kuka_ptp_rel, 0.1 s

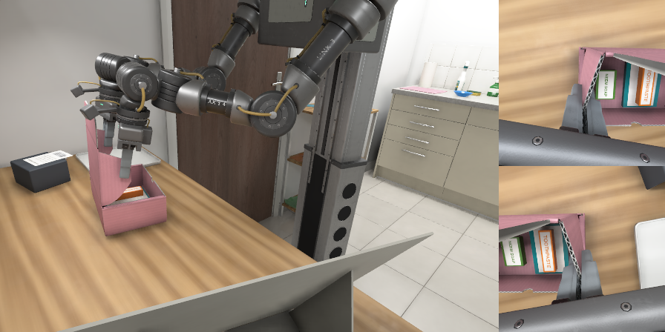R joints 30 -6 0 74 -42 -93 26, 615 -145 165, 21 6 -98, 32 -95 1, 2. L joints 29 -7 -32 77 39 -96 -12, 586 83 165, 21 -1 -98, -8 -100 -1, 2. Torso joints 945. Base. Camera 611 764 468, -42 -82 -40, -90 43 6

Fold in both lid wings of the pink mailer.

R: PTP_REL {A1 -0.17, A2 0.43, A3 -2.26, A4 0.42, A5 2.29, A6 0.03, A7 3.01}
R: GRIP(0.3)
L: PTP_REL {A1 0.64, A2 -0.11, A3 -1.68, A4 -0.96, A5 1.75, A6 -0.01, A7 3.17}
L: GRIP(0.4)
